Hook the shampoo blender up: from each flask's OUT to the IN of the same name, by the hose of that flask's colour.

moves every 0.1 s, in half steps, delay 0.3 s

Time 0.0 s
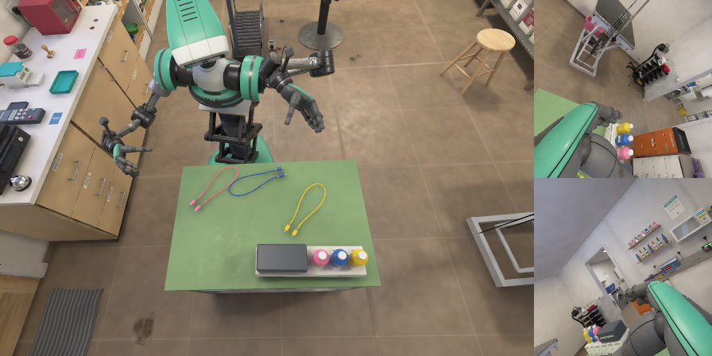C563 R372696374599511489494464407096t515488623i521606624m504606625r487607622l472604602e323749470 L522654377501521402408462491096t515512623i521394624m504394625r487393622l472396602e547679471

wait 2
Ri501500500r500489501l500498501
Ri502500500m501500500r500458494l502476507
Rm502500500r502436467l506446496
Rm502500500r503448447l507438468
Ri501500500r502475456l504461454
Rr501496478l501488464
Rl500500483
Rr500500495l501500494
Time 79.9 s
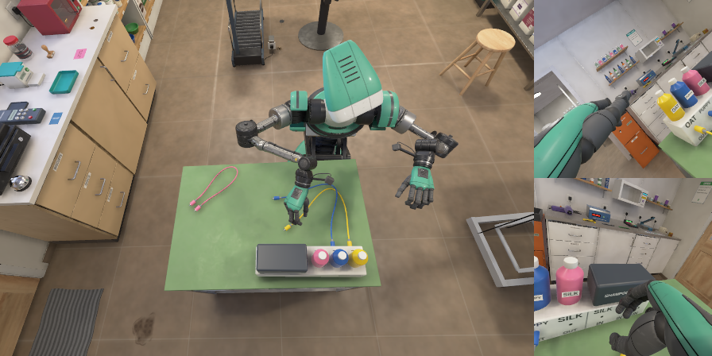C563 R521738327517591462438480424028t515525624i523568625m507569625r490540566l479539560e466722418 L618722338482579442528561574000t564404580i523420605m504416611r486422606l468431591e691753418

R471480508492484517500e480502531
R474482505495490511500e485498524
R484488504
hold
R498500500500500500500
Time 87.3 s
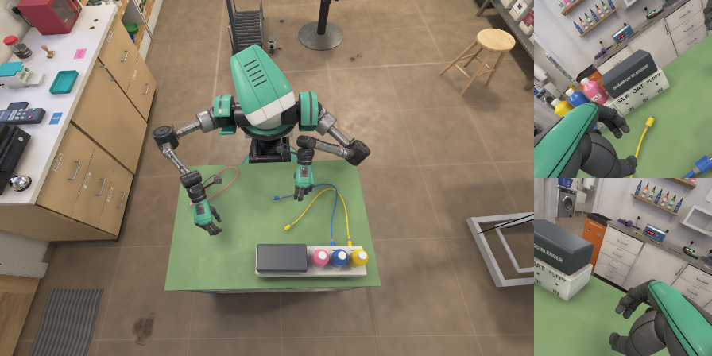C563 R439747322531594485510481402028t515525624i523568625m507569625r490540566l479539560e372729419 L519747359491598480500520598033t515476624i524428626m506427625r490460566l478461560e592754410

R521534489511468494500 L487516512t500501500i500501500m500500501r499500500l500500501e502488500
R521538489513470494500 Lt499516504i501493502m500494503r500500501l500500501
R519534491510478497500 Lt498523507
R515528494506486497500
R508514497 L500500502
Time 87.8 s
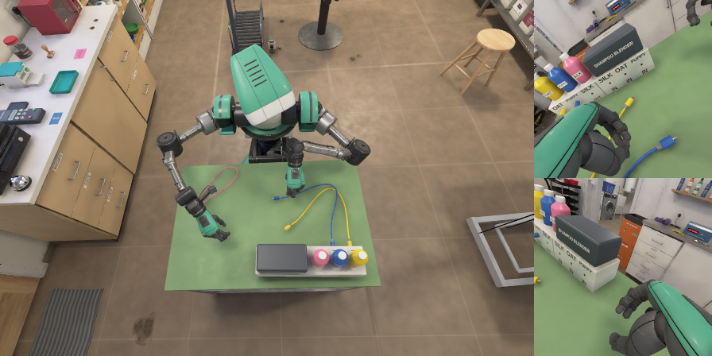C563 R444756320537593506537492408028t515525624i523568625m507569625r490540566l479539560e377732412 L511758366490599494491505599000t517452617i522442622m506442621r490460564l479461558e590749407

R502504500
hold
hold
hold
hold
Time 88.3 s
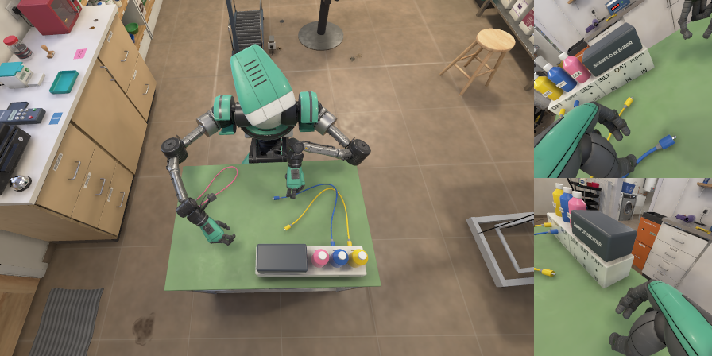C563 R447761319538591516547495412028t515525624i523568625m507569625r490540566l479539560e381735407 L511758366490599494491505599028t515475624i523432625m506431625r490460566l479461559e590749407

hold
L500500498
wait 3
L496510501
L490524499
L480544499
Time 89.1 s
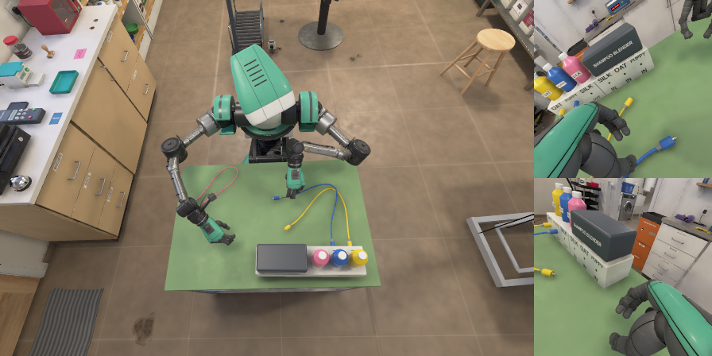C563 R447761319538591515547495412028t515525624i523568625m507569625r490540566l479539560e381735407 L511758365490599494491505599028t515475624i523432625m506431625r490460566l479461559e590749407

L473556498
L473560498
L477554497
L484542498
L490532501
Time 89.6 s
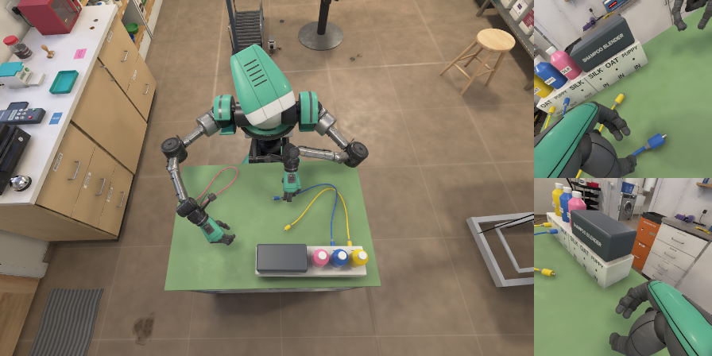C563 R447761319538591515547495412028t515525624i523568625m507569625r490540566l479539560e381735407 L508766365490599494491505599028t515475624i523432625m506431625r490460566l479461559e589752407

L496522503
L498514500
L500514500
hold
hold
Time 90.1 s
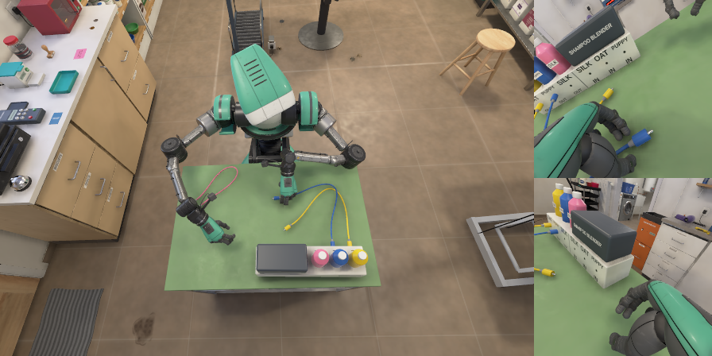C563 R447761319538591515547495412028t515525624i523568625m507569625r490540566l479539560e381735407 L504775365490599494491505599028t515475624i523432625m506431625r490460566l479461559e587757407

Lm501501500
Lt501498501i500502500m500503500
L500510500t501496500i500504500m500505500
L500506500
Lt501496500i500504500m500505500
Li500504500m500504500
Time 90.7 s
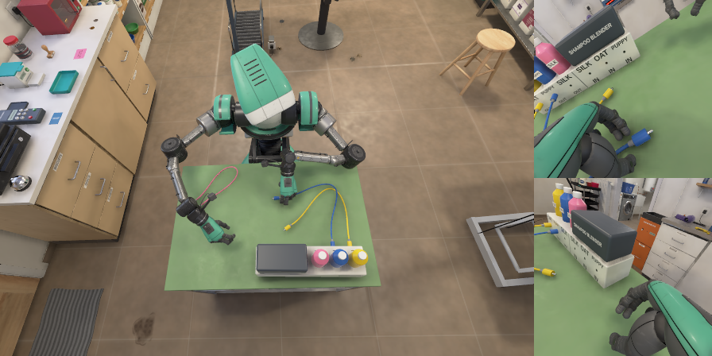C563 R447761319538591515547495412028t515525624i523568625m507569625r490540566l479539560e381735407 L504775365490599494491505599027t514474624i523432625m506432625r490460566l479461559e587757407

Li500504500m500504500
Lt501495500i500504500m500504500
Li500504500m500504500
Lt501495500i500504500m500504500
Lt500494500i500504500m500505500
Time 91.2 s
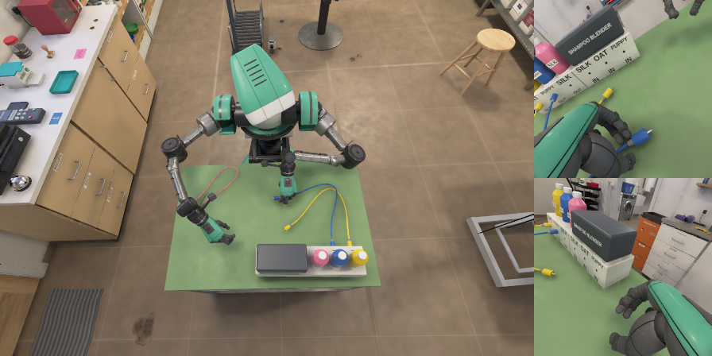C563 R447761319538591515547495412028t515525624i523568625m507569625r490540566l479539560e381735407 L504775365490599494491505599018t514472624i523439625m506439625r490460566l479461559e587757406

Lt500494500i500505500m500504500
Lt500494500i500505500m500504500
Lt500493499i500505500m500505500
Lt500493499i500501500
Lt500497499m500505500
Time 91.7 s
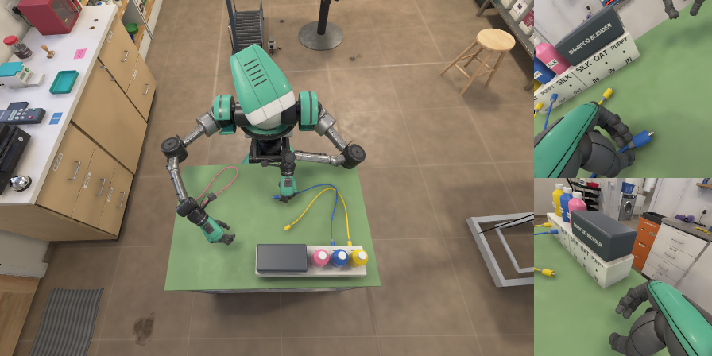C563 R447761319538591515547495412028t515525624i523568625m507569625r490540566l479539560e381735407 L504775365490599494491505599007t515467625i524444625m506445625r490460566l479461559e587757407

L500502500i500499499m500505500
L500494500t500495499i500502500m500502500
L500478500t501485496i499507498m499505497r500500499l500500499e499484494
L500460500t502475491i497511496m499508494r500500497l501500497
L500456502t502479493m499508495
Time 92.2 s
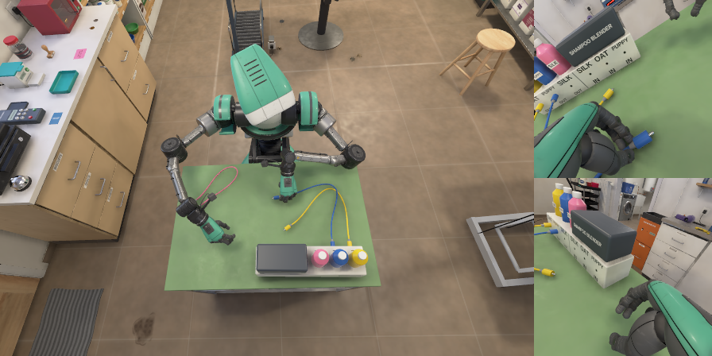C563 R447761319538591515547495412028t515525624i523568625m507569625r490540566l479539560e381735407 L504775364490599494491505599004t515467625i524446626m507449626r490460566l479461559e587757406

L500466502t502483495i498508497m499506497r500500497
L502482500m499506497r500500497l501500497
L500494500
Lr500500497
Lr500499497l500500498
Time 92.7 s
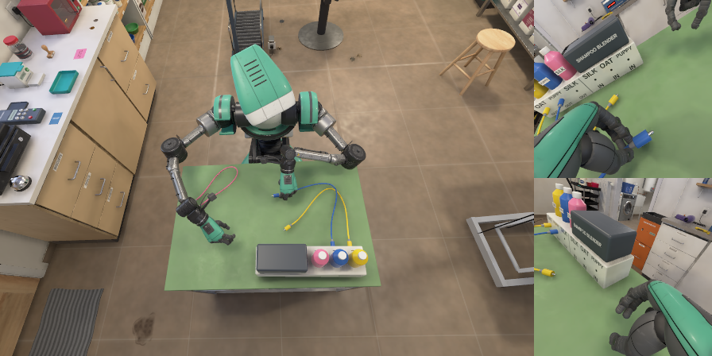C563 R447761319538591515547495412028t515525624i523568625m507569625r490540566l479539560e381735407 L504768365490599494491505599002t514464625i523447626m506449625r490460563l479461557e586753404

L500498500500498500500
L499486496501494504500r500499498l500499498
L497472490501488510500r500499498e497478494
L496452484502480516500e499454492
L495438480503474520500r499499499l500499499e499438490
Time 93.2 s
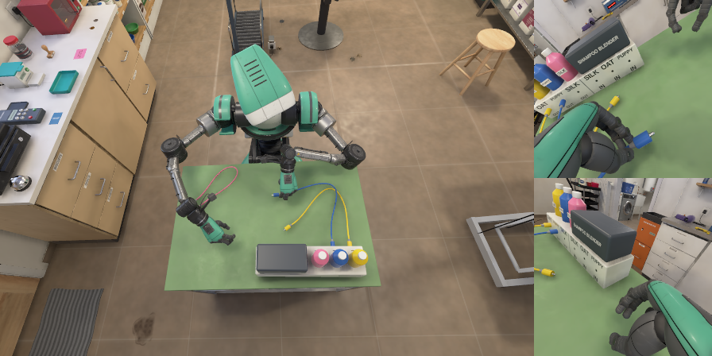C563 R447761319538591515547495412028t515525624i523568625m507569625r490540566l479539560e381735407 L504767365490599494490505599002t515464625i524447626m506448626r490460559l479461553e585753404

L493432479503472524500r499499499e497436492
L493432479503470524500e491444491
L493430479505470524500r500499499l500499499e491442495
L493432479505470524500r500499499e490440497
L493430479503470524500e488442500
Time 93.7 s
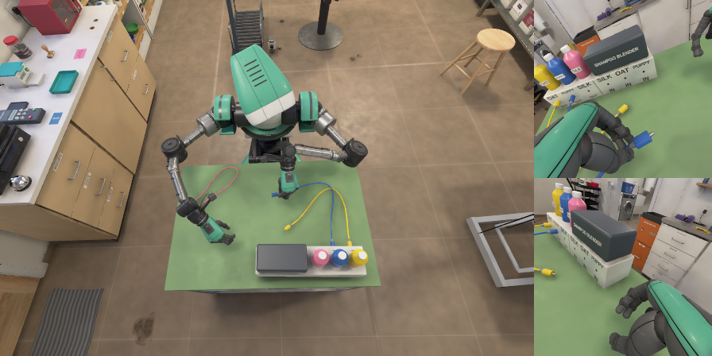C563 R447761319538591515547495412028t515525624i523568625m507569625r490540566l479539560e381735407 L502755361477597493473500596002t515464625i524447626m506448626r490458557l479459551e585742402

L493434479505472524500e483456496
L490442471505472524500e479462495
L485458464505470524500e477466493
L479476452505470522500e472474490
L474494443505470522500
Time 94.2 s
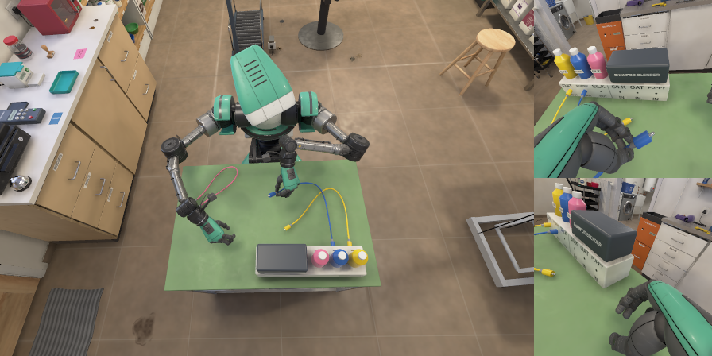C563 R447761319538591515547495412028t515525624i523568625m507569625r490540566l479539560e381735407 L500737355459591488450488586002t515464625i524447626m506448626r490457556l478458550e582728401

L474504439505472524500
L474516445505470524500t502481493i497509496m499509495
L480534458505470524500t502478492i497511496m499510495
L486552470505470524500t503476490i497512495m499511494
L491566477505470524500t502483494i498509497m500508496r500499500
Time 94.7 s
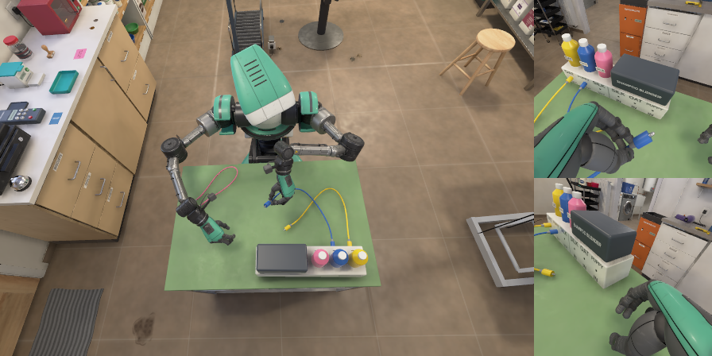C563 R447761319538591515547495412028t515525624i523568625m507569625r490540566l479539560e381735407 L494731342446582481434472569002t515464625i524447626m506448626r490457556l478458550e574724398

L491570479507470521500t502484495i498508497
L489570481507472521500m500507497
L489570481507472521500
L489572479507474519500
L489572479504478518500
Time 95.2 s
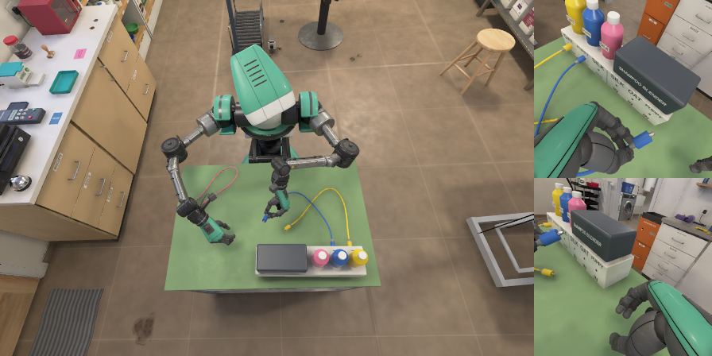C563 R447761319538591515547495412028t515525624i523568625m507569625r490540566l479539560e381735407 L490744333436571469426454549002t515464625i524447626m507448626r490457556l478458550e571732395

L491562481504486512500
L494548487
L497526492
hold
hold
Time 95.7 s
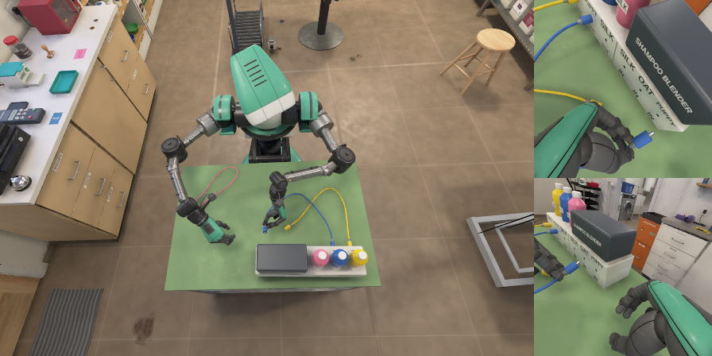C563 R447761319538591515547495412028t515525624i523568625m507569625r490540566l479539560e381735407 L487762327433562459426440531002t515465625i524447626m507448626r490457556l478458550e570743394

hold
hold
L502498498506500499500
L501498494512500500500
L501500490520500499500
L502502488524500499500
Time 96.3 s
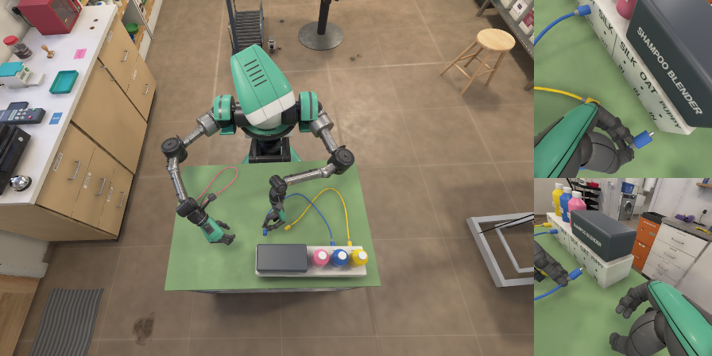C563 R447761319538591515547495412028t515525624i523568625m507569625r490540566l479539560e381735407 L486765326433562459426440531002t515465625i524447626m507448626r490457556l478458550e569745394

L502502486528500500500
L502500484528502500500
L502500486528502500500
L504502485528500498500
L502502484526500499500
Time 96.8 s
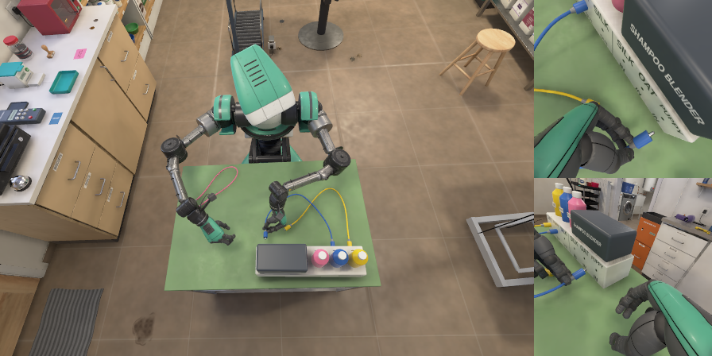C563 R447761319538591515547495412028t515525624i523568625m507569625r490540566l479539560e381735407 L487766324433568471426436519002t515465625i524447626m507448626r490457556l478458550e564743392

L502502482522500499500
L500502484514500500500
L500502488
L501500494502500500500
hold
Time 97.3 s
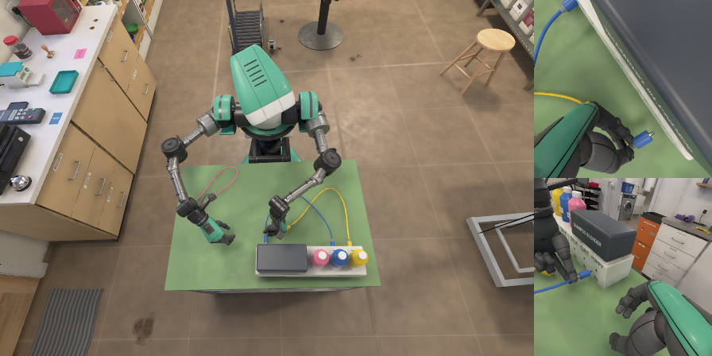C563 R447761319538591515547495412028t515525624i523568625m507569625r490540566l479539560e381735407 L487766320433574489426433504002t515465625i524447626m507448626r490457556l478458550e552739389

hold
hold
L500498498
hold
L499496496
L499498494
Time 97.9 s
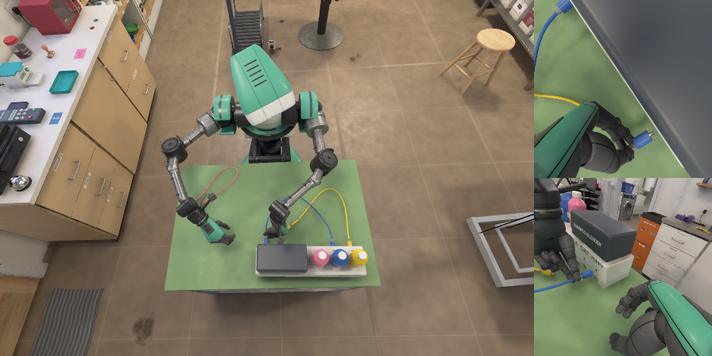C563 R447761319538591515547495412028t515525624i523568625m507569625r490540566l479539560e381735407 L488767318433574491426433502002t515465625i524447626m507448626r490457556l478458550e549739389

L499498494
L499500494
L501500490
L502500488
L501500490t502482494i498509497m499508496
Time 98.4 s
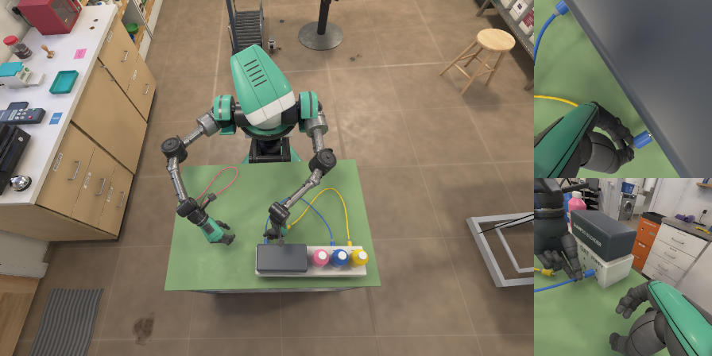C563 R447761319538591515547495412028t515525624i523568625m507569625r490540566l479539560e381735407 L487766317433574491426433502002t515465625i524447626m507448626r490457556l478458550e548738388

Lt502479492i498510496m499509495
Lt503476491i497512495m498510494
Lt503473490i497513495m498511494
Ri500501500 Lt503471488i496514494m498513493
Rt515506500i501511501m500505501r500500501
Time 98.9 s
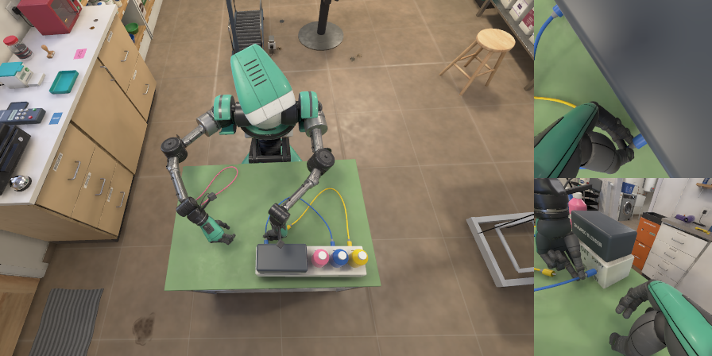C563 R447761319538591515547495412028t515525624i523568625m507569625r490540566l479539560e381735407 L487766316433574492425433502001t515465625i524447626m507449626r490457556l478458550e546737388

Rt539524492i503536498m500526504r499500517l500499504
Rt550543477i503556486m499557496r496527548l496508529
Rt537557462i502560473m498570482r491579547l487540544 L501500494
Rt504560455i500536479m498556475r493599517l479576525
Rt487542468i500517487m498527482r496576488l483575498
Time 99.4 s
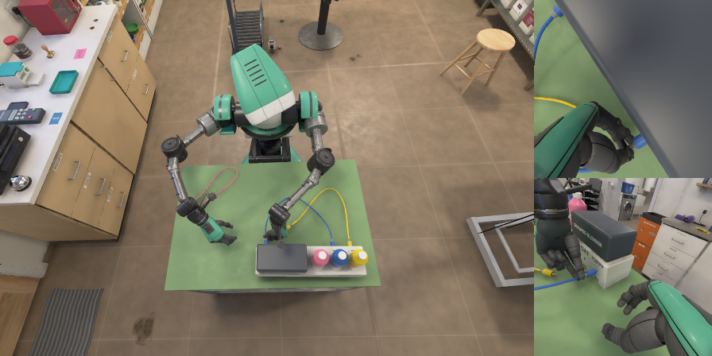C563 R447761319538591515547495412035t541537622i525591626m507584629r490539576l479538562e381735407 L487766316433574492425433502001t515465625i525448626m508450625r490457556l478458550e546737388

Rt489519486i500507493m499512488r500533482l493542487
Rt494504499i499496502m500502498r500512490l499515489
Rt503497502i498473512m500483510r501495503l500501499
Rt504496503i497451510m500454516r503469513l504486507
Rt509494502i498452501m500442506r504446509l507464509
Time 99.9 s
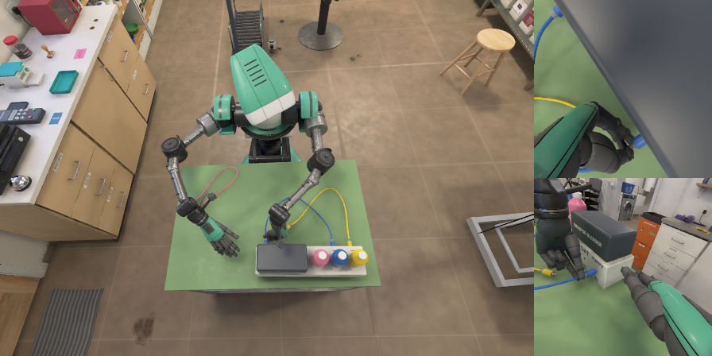C563 R447761319538591515547495412028t558603575i527640600m504651604r483640603l459617591e381735407 L487766316433574492425433502001t515465625i525448626m508450625r490457556l478458550e546737388

Rt504496503i499467492m500454496r503449498l508456501
Rt502498501r501470493l505469496
Rt501499501m500491496l502486495
Rt500499501r500496498l501494497
R502500498 Lt503470487
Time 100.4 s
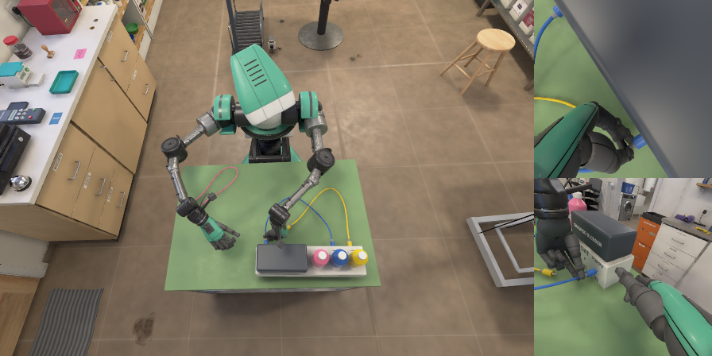C563 R447761319538591515547495412000t565597579i524583607m505589614r487586610l467578596e381735407 L487766316433574492425433502001t515465625i525448626m508450625r490457556l478458550e546737388

R505494489499504496500 Lt504468486i495515493m497513492
R507486479499510490500
R512478466496516482500
R516472455495520476500 Li498516493
R519476449495522474500
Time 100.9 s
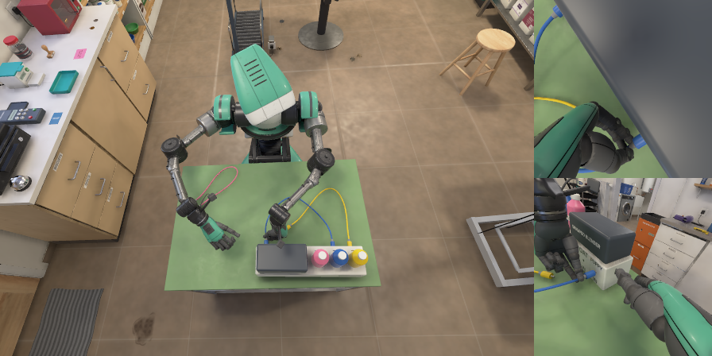C563 R447760318540590514545494411000t564596580i523580605m505584611r486579606l468568592e382735407 L487766315433574491426433502001t514464625i523447626m507450625r490457556l478458550e546737388

R523482446495522474500
R523494444495524474500e515508488
R525502442492524473500e517512488 Le502494500
R523512444492524473500
R523518446494524473500
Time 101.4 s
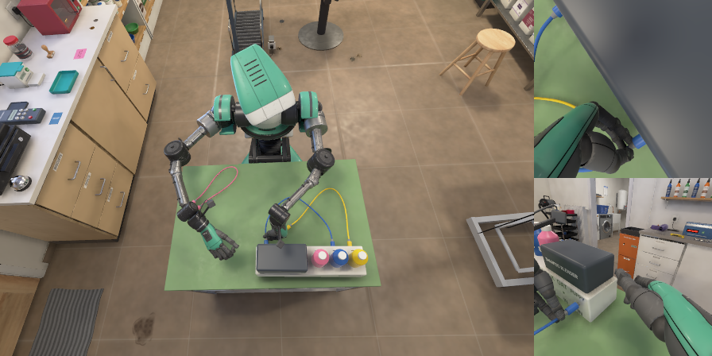C563 R453754306559581502527482405000t564596580i523580605m505584611r486579606l469568592e385737404 L487766315433574491426433503001t514464625i523447626m507449625r490457556l478458550e546737388

R521532449494524473500
R522542451495522476500
R517542459496516482500
R514532470497510490500
R508518483
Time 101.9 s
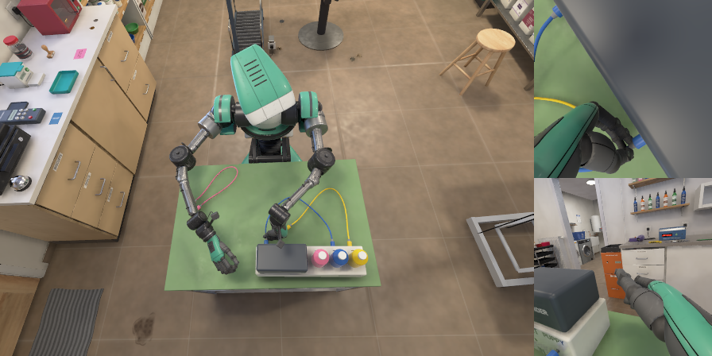C563 R459758291575564484501474403000t564596580i523580605m505584611r486579606l469568592e390742400 L487766315433574491426433503001t514464625i523447626m507449625r490457556l478458550e546736388

R503506494500502498500
hold
hold
hold
hold
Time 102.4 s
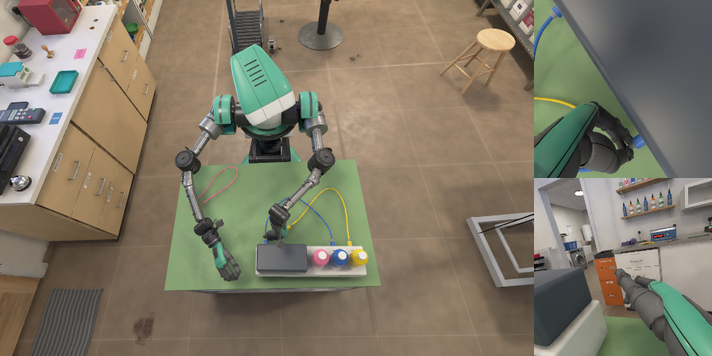C563 R462764286578559478494473404000t564596580i523580605m505584611r486579606l469568592e394747398 L487766315433574491426433503001t514464625i523447626m507449625r490457556l478458550e546736388

R502502498
R501502496
hold
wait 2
R511508490
R522518481
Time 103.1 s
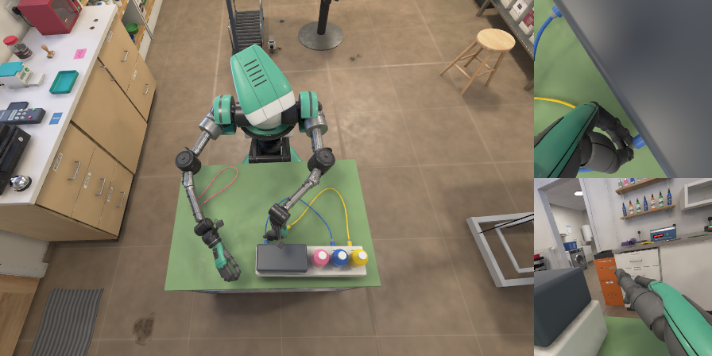C563 R462764285578559478494473404000t564596580i523580605m505584611r486579606l469568592e395748398 L487766315433574491426433503001t514464625i523447626m507449625r490457556l478458550e546736388

R539528473
R549532471
R556526480
R551518491
R543510502
R534508510e502486498
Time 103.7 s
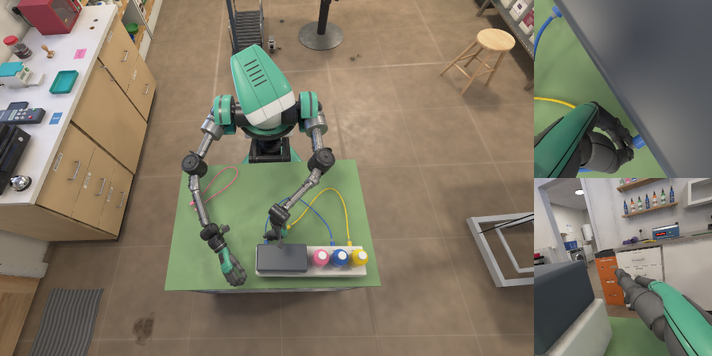C563 R469768281578559478494473404000t564596580i523580605m505584611r486579606l469568592e404750394 L487766315433574491426433502001t514464625i523447626m507449625r490457556l478458550e546736388

R522502511
R510500511
R503500508
Rt501499500
Ri499499500
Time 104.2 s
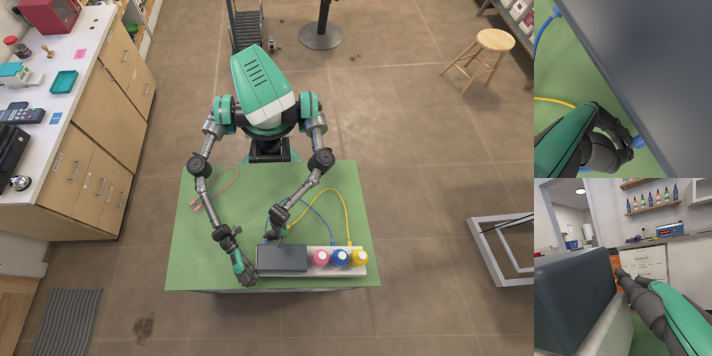C563 R479771281578559478494472404000t564596580i523580605m505584611r486579606l469568592e408749392 L487766315433574491426433503001t514464625i523447626m507449625r490457556l478458550e546736388

hold
R502502502t503498500
R503502504 L503500494
R503502508t504497501 L503500490
R503504508i500498499 L502500486
R503504508 L504500483
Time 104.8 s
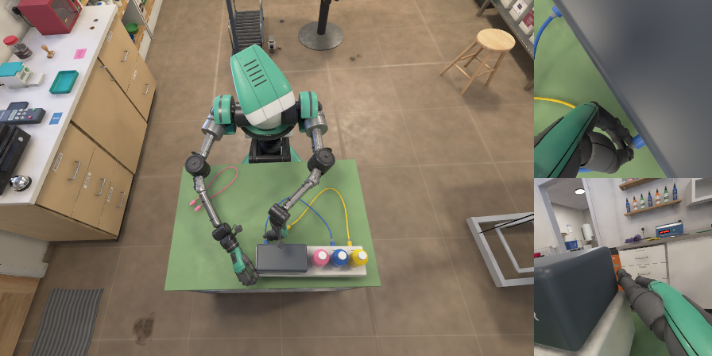C563 R479771282578558478493473404000t562597579i523582605m505584611r486579606l469568592e407748392 L487766315433574492426433503001t514464625i523447626m507449625r490457556l478458550e546736388

R503504508t505496502i500495498 L506500481
R505504507i500493498 L507500479
Rt506496502i500491498 L505502479
R505504505i500490498 L506500481
Ri500489497
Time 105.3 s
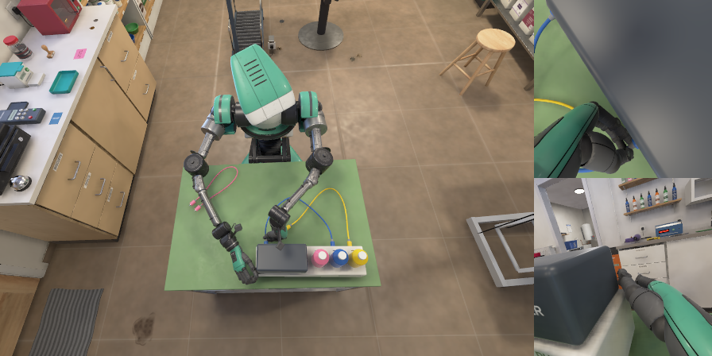C563 R479771284578558478493473404000t561598579i523586606m505584611r486579606l469568592e405748393 L488766314433574492426433503001t514464625i523447626m506450625r490457556l478458550e544736388

Rt508495503i500488497
Rt509494503i500487496
Rt509493503i500486496
R506504503t511492503i500485495
R507504495i500484495 L504500487
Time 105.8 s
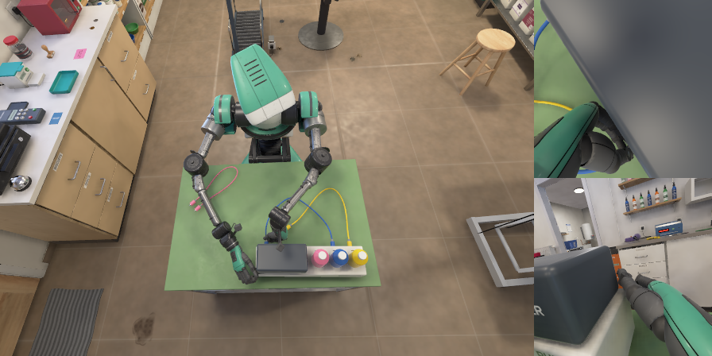C563 R478771284578558478493474404000t562598579i523586606m505584611r486579606l469568592e405748393 L488766313433574493425433503001t514464625i522447626m506450625r490457556l478458550e543735388

R506504487t507494502i499484494 L505500493
R507504489t507494502i499485494 L504500497
Rt507494502 L504500501
Rt505495502 L503500506
Ri499493497 L503500508
